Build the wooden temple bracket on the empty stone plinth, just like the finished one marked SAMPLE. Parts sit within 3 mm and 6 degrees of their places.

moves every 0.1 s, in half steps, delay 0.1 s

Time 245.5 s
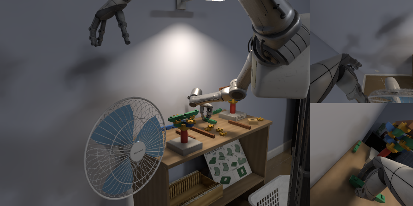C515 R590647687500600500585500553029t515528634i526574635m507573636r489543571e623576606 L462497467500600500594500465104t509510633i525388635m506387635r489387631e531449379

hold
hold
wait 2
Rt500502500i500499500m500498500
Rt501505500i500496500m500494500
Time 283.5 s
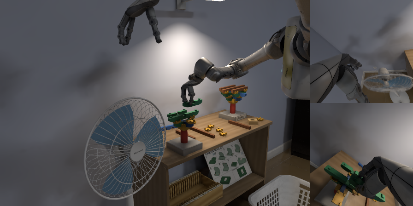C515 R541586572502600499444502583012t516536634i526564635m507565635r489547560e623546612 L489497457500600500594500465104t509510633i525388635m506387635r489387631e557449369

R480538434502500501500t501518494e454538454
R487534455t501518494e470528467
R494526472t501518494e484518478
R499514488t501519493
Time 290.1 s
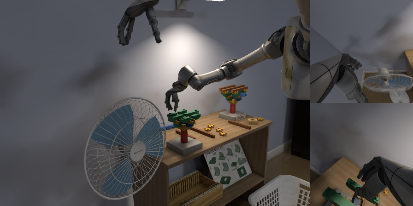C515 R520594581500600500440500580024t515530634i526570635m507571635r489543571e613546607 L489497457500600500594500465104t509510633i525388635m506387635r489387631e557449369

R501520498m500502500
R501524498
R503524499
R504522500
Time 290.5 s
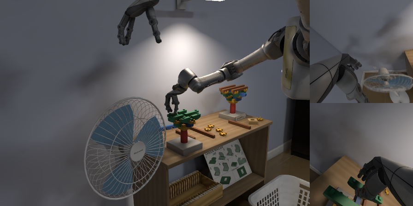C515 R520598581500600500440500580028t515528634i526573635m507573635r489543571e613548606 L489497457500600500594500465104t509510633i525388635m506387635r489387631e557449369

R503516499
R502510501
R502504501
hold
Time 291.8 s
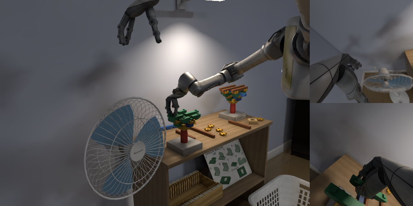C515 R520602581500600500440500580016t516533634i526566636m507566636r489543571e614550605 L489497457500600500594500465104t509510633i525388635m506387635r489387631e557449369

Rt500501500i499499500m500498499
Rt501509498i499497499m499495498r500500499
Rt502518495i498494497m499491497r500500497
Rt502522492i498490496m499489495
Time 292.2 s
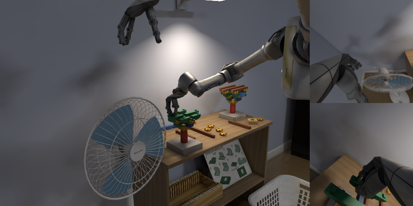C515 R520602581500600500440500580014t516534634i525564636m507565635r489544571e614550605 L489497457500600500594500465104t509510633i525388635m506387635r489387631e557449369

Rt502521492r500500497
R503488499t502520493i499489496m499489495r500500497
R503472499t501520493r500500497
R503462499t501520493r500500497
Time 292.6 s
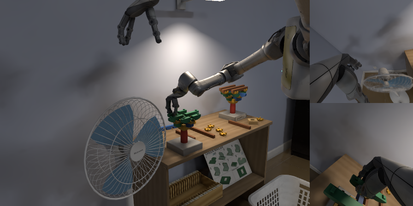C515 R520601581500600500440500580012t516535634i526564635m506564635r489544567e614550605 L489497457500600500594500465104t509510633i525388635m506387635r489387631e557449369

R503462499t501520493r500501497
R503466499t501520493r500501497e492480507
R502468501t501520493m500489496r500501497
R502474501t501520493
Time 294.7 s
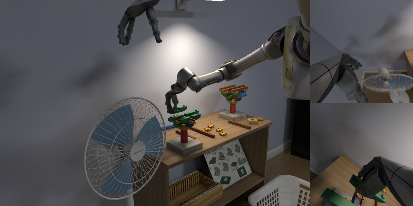C515 R520596581503600503443499582012t516535634i526563635m507564636r489547560e610547605 L489497457500600500594500465104t509510633i525388635m506387635r489387631e557449369

Rt500520493
Rt500520493
Rt500520493
Rt500520493
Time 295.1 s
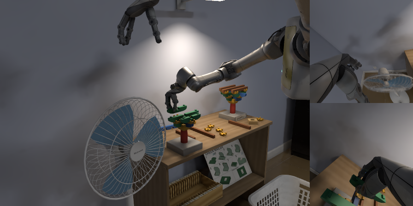C515 R520595581503600503444499583012t516535634i526563635m507564636r489547560e610547605 L489497457500600500594500465104t509510633i525388635m506387635r489387631e557449369

Rt500520493
Rt500520493
R503502499t500520493
R504508497503496499500t500520493
R504514497t500520493
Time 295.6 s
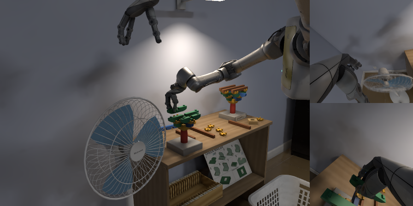C515 R520596581503600503444499583012t516535634i526563635m507564636r489547560e610547605 L489497457500600500594500465104t509510633i525388635m506387635r489387631e557449369

R503518499t500520493
R503518499t500520493
R503514499t500520493
R503510499t500520493
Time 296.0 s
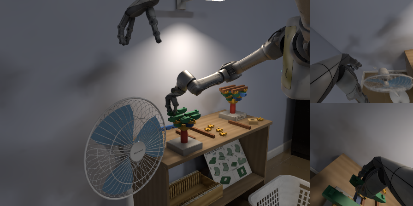C515 R520600581503600504442499582012t516535634i526563635m507564636r489547560e611549604 L489497457500600500594500465104t509510633i525388635m506387635r489387631e557449369

R503508499500502500500t500520493m500489495
R502506501t500520493
R502506501500504500500t500520493
R502504501t500520493i498490497
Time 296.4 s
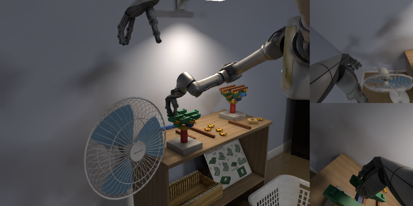C515 R520602581503600504443499582012t516535634i526563635m508564636r489547560e611550603 L489497457500600500594500465104t509510633i525388635m506387635r489387631e557449369

Rt500520493
Rt500520493
Rt500520493
Rt500520493m498489495
Rt500520493
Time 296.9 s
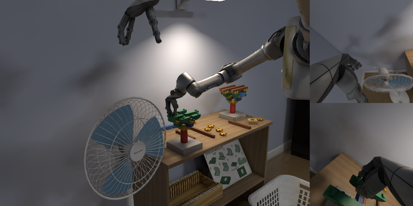C515 R520602581504600504444499583012t516535634i526563635m508564636r489547560e611550603 L489497457500600500594500465104t509510633i525388635m506387635r489387631e557449369

R504498502500502500500t500520493
R505498503500504500500t500520493
R504498502500504500500t500520493
Rt500520493
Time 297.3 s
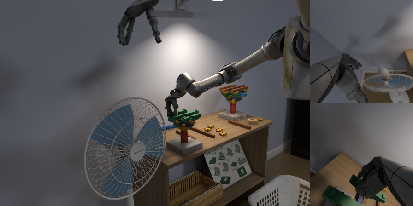C515 R520602582504600504446499584012t516535634i526563635m507564636r489547560e611550603 L489497457500600500594500465104t509510633i525388635m506387635r489387631e557449369

Rt499520493
Rt499520493
Rt499520493
Rt499520493
Rt499520493
Rt499520493
Rt499510497i499495498m500494497
Rt500501500i500499500m500499500
Rt500499500i500501500m500501500
hold
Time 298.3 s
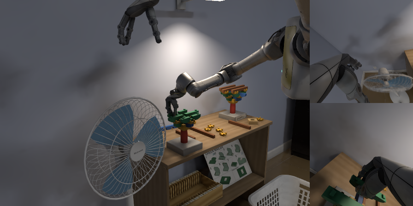C515 R520602582504600504446499584014t516534634i526563635m507564636r489547560e610551603 L489497457500600500594500465104t509510633i525388635m506387635r489387631e557449369

Ri500501500m500501500
Rt500500499i500502500m500501500
Rt499496500i500506500m500506500
Rt499494500i500507500m500506500r500498505
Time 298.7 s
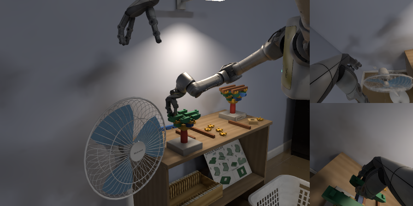C515 R520602582504600504446499584017t516533634i526565636m507566636r489547560e610551603 L489497457500600500594500465104t509510633i525388635m506387635r489387631e557449369

Rt499496501
Rt500499500i499502500m500501499r500499506
R504492500t500502500r500499506e496492503
R505482498r500499505e496488504
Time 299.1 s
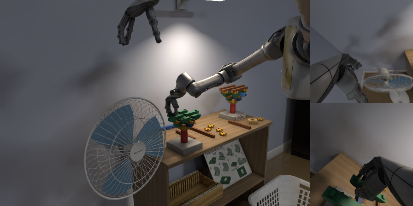C515 R520602582504600504446499584028t515528634i526572636m507572636r489545565e610551603 L489497457500600500594500465104t509510633i525388635m506387635r489387631e557449369

R505466503r500499504e496484507
R507454513e500478513
R510448534e511470523
R517452564499500502500e528464534
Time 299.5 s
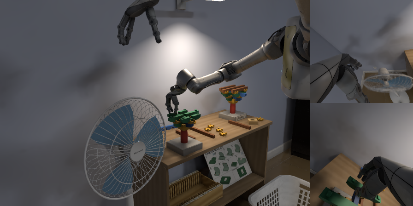C515 R521596583504600504446499584026t515530634i525572636m507571635r489544571e611547605 L489497457500600500594500465104t509510633i525388635m506387635r489387631e557449369

R520462589e543462539
R520478602e546466537
R519496606e544474529
R516512602501502503500e540484522
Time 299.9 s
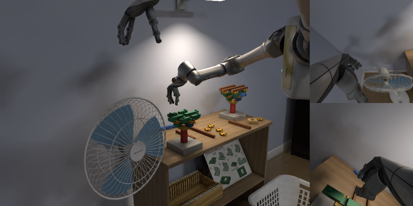C515 R524589599503600503446499584026t515530634i525572636m507571635r489544571e619540613 L489497457500600500594500465104t509510633i525388635m506387635r489387631e557449369

R514530597503504504500
R513548589504506504500
R512560582506506505500
R512568578505506507500
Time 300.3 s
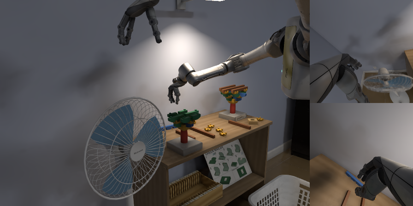C515 R527595620502600504448497585026t515530634i525572636m507571635r489544571e627538616 L489497457500600500594500465104t509510633i525388635m506387635r489387631e557449369

R511572575505506507500e509526491
R511574572505506507500e502528487
R511576571506506505500e497534483
R511578566506506505500e493538479
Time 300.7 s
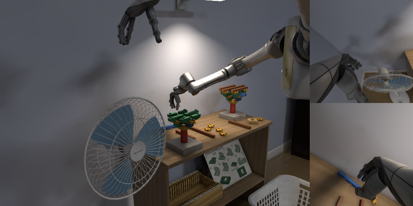C515 R529610637498600507452493587026t515530634i525572636m507571635r489544571e630543615 L489497457500600500594500465104t509510633i525388635m506387635r489387631e557449369

R511580564505506507500e486540475
R509580558505506507500
R507576548506506505500
R506568537
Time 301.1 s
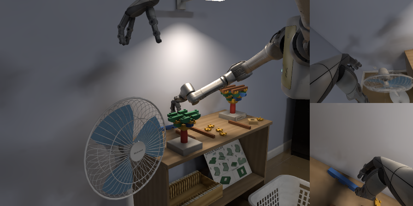C515 R530627652495599511456488589026t515530634i525572636m507571635r489544571e628551611 L489497457500600500594500465104t509510633i525388635m506387635r489387631e557449369

R506556523
R504544511
R501528503
R501512498
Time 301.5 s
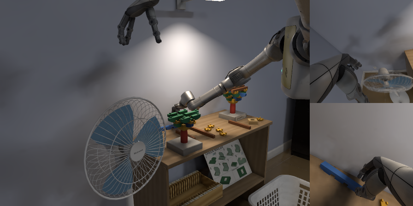C515 R531639658495599512458487590026t515530634i525572636m507571635r489544571e624557605 L489497457500600500594500465104t509510633i525388635m506387635r489387631e557449369

hold
hold
hold
hold
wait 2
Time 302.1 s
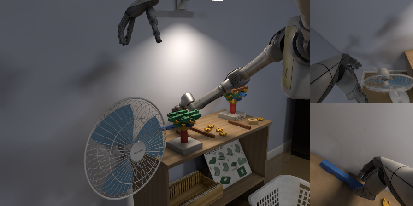C515 R531641658494599513458486590026t515530634i525572636m507571635r489544571e623558603 L489497457500600500594500465104t509510633i525388635m506387635r489387631e557449369

R500496496
hold
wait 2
R500498500
R496500503500498500500
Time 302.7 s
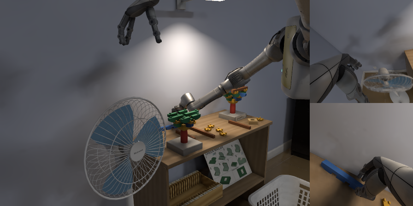C515 R531641658494599513458486590026t515530634i525572636m507571635r489544571e623558603 L489497457500600500594500465104t509510633i525388635m506387635r489387631e557449369

R496502504
R496502504
R498504504
R500506500
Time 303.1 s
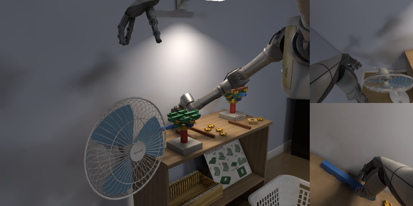C515 R530642659494599512457486589026t515530634i525572636m507571635r489544571e621559602 L489497457500600500594500465104t509510633i525388635m506387635r489387631e557449369

R501508498
R502508496
R502508496
R503510499
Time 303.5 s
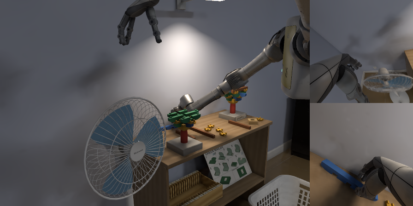C515 R529644659494599512457486589026t515530634i525572636m507571635r489544571e619560600 L489497457500600500594500465104t509510633i525388635m506387635r489387631e557449369

R503510499
R503510499
R501508498
R501506498
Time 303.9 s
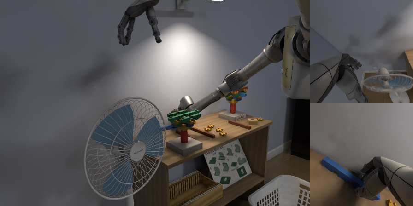C515 R529647659494599512457486589026t515530634i525572636m507571635r489544571e617561598 L489497457500600500594500465104t509510633i525388635m506387635r489387631e557449369

R504506497
R504506497
hold
hold
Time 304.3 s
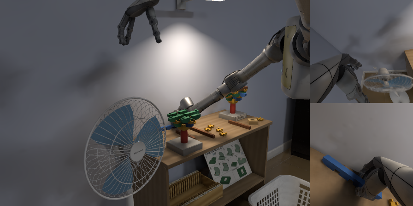C515 R529649659494599513457486589026t515530634i525572636m507571635r489544571e616562597 L489497457500600500594500465104t509510633i525388635m506387635r489387631e557449369

R503498499
hold
hold
Rt500502500i500497500m500498500
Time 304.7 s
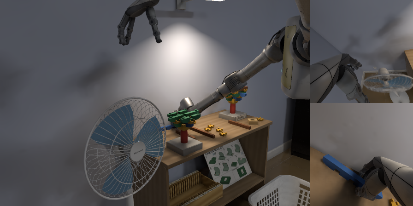C515 R529649659494599513457486589026t515530634i525572636m507571635r489544571e616563596 L489497457500600500594500465104t509510633i525388635m506387635r489387631e557449369

Rt501504500i500494500m500496500
Rt501504500i500494500m500496500
Rt501504500i500494499m500495500
Rt501503500i500494499m500495500
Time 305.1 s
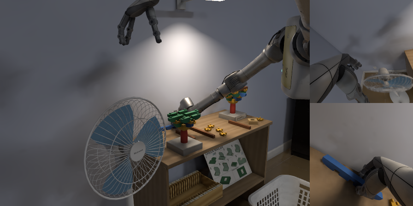C515 R529649659494599513457486589017t516533634i525567636m507568635r489544571e616563596 L489497457500600500594500465104t509510633i525388635m506387635r489387631e557449369

Rt500499500i500499500m500495500
Rt500502500i500499500m500500499
Rt501512497i499496498m500497498r500500498
Rt502520494i499492497m499494497r500500497
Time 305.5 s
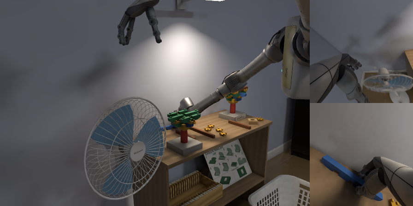C515 R529649659494599513457486589016t516533635i526565636m507565635r489544571e616563596 L489497457500600500594500465104t509510633i525388635m506387635r489387631e557449369

Rt502522492i498490496m499491496r500500497
R503492499t502521493i498489497m499490496r500500497
R504478497t502520493i498489496r500500497
R504466497t502520493r500500497e514480525
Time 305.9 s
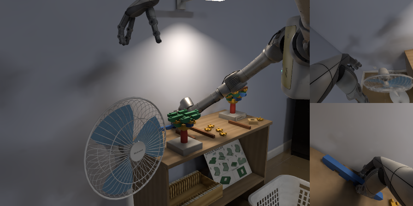C515 R529648660494599513457486589013t516536634i525565635m506565635r489544567e616562597 L489497457500600500594500465104t509510633i525388635m506387635r489387631e557449369

R502464496t502520493r500501497
R501470498t502520493r500501497
R503482499t502520493r500501497
Rt501520493r500501497
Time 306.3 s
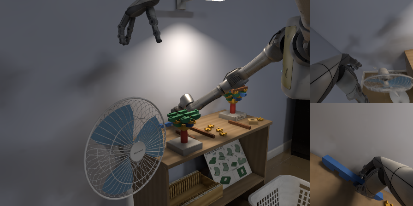C515 R529642659494599513457486589012t516535634i526564635m506564635r489545563e620559602 L489497457500600500594500465104t509510633i525388635m506387635r489387631e557449369

Rt501520493
R501498498t501520493r500501498
Rt501520493r500501499
Rt501520493
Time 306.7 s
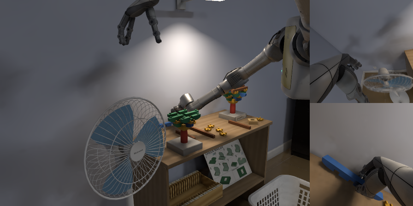C515 R529642659494599513457486589012t516535634i526564635m506564635r489546560e620558602 L489497457500600500594500465104t509510633i525388635m506387635r489387631e557449369

Rt501520493
Rt501520493
R504490497t501520493
R504472497t501520493
R502450496t501520493
R501428494t501520493
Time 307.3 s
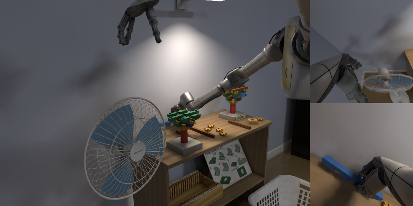C515 R529639659494599513457486589012t516535634i526564635m506564635r489547560e621557604 L489497457500600500594500465104t509510633i525388635m506387635r489387631e557449369

R501410489498500499500t501520493
R501398485t501520493e519446539
R501394480499496497500t501520493e519440539
R501394476497486496500t501520493
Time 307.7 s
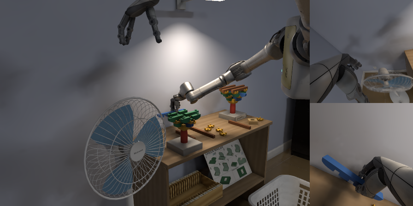C515 R529620657494599512457486589012t516535634i526564635m506564635r489547560e627549611 L489497457500600500594500465104t509510633i525388635m506387635r489387631e557449369

R501400471496476496500t500520493
R500404469496468498500t500520493
R501410467496464498500t500520493m500492497
R502414465495462497500t500520493e528436525
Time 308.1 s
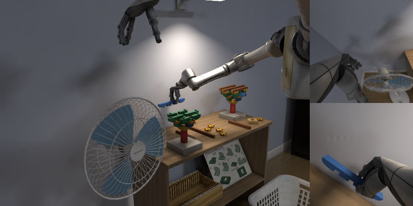C515 R529600651494599510441488580012t516535634i526564635m506564635r489547560e635536619 L489497457500600500594500465104t509510633i525388635m506387635r489387631e557449369

R501414462495462497500t500520493e522432522
R501418458496462498500t500520493e520432519
R500420455496462500500t500520493e520440514
R499420453496460500500t500520493
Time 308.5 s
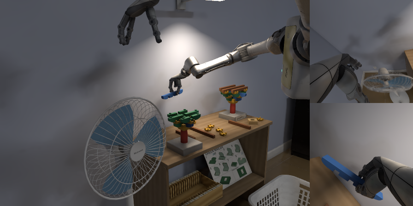C515 R529583643494600506421491561013t516535634i526564635m507565635r489547560e641522624 L489497457500600500594500465104t509510633i525388635m506387635r489387631e557449369

R500420451496460500500t500520493
R500424446496462500500t500520493
R500430442496462500500t500520493
R497436434496462500500t500520493
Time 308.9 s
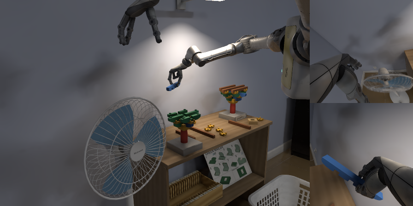C515 R529568633492600502408492537013t516535634i526564635m507565635r489547560e645511626 L489497457500600500594500465104t509510633i525388635m506387635r489387631e557449369

R498446425496462500500t500520493
R499462417497462501500t500520493
R499482412497460501500t500520493
R500504411497460501500t500520493
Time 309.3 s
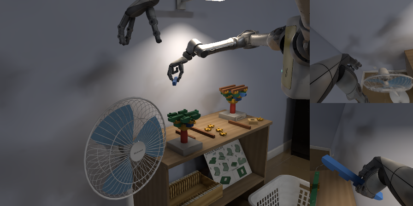C515 R529558617492600499401492511013t516535634i526564635m507565635r489547560e646504627 L489497457500600500594500465104t509510633i525388635m506387635r489387631e557449369

R499524412496462503500t500520493e480508499
R503542419498462504500t500520493e479516498
R505554424499462502500t500520493e481528497
R508562430499462502500t500520493
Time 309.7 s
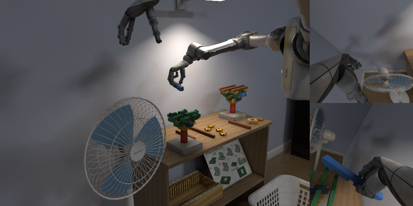C515 R529565599492600496402491483012t516535634i526564635m507565635r489547560e644505626 L489497457500600500594500465104t509510633i525388635m506387635r489387631e557449369

R511568434499462502500t500520493
R512570441499464502500t500520493
R511570447499466502500t500520493
R510562458501470503500t499520493
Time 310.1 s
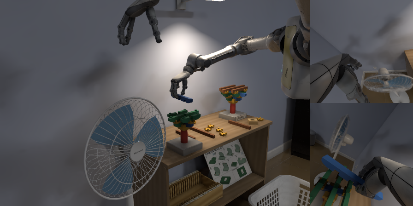C515 R531580586492599494410490457013t516535634i526564635m507565635r489547560e640512625 L489497457500600500594500465104t509510633i525388635m506387635r489387631e557449369

R509550469502474501500t499520493
R508538479500482500500t499520493
R506526487500488500500t499520493
Rt499520493
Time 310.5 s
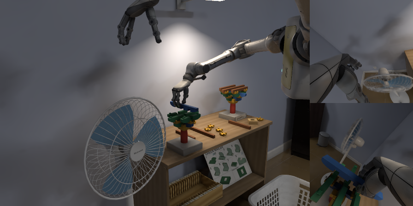C515 R532590581492599493419490443013t516535634i526564635m507565635r489547560e637518624 L489497457500600500594500465104t509510633i525388635m506387635r489387631e557449369

Rt499520493
Rt499520493
Rt499520493i498490497
R501498498t499520493
Rt499520493
